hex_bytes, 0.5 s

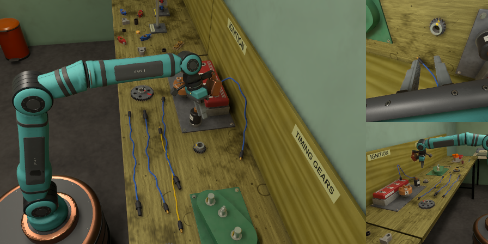R 108 864 913, 30 91 -28, -39 38 84, 28. Camera 1884, 2 71 71, 100 -3 0

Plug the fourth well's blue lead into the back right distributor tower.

7817428D87D58C9C9CBE6
